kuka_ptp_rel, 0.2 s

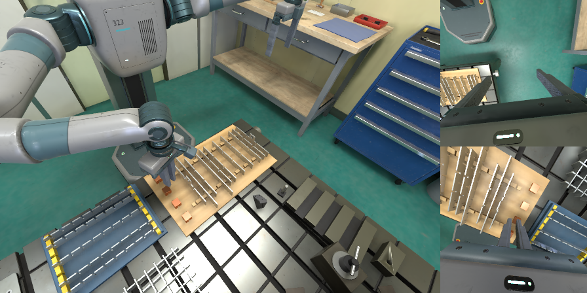R joints 85 41 -87 105 -94 91 48, 593 -208 92, 0 0 -100, 28 -96 0, 13. L joints 118 72 -95 111 -74 107 -138, 480 449 300, 0 0 -100, 0 100 0, 128. Torso joints 584. Base. Camera 907 -340 662, -42 48 -77, 69 72 8

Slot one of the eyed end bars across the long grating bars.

R: PTP_REL {A1 -0.15, A2 -3.06, A3 0.26, A4 -2.29, A5 -0.32, A6 0.15, A7 7.61}
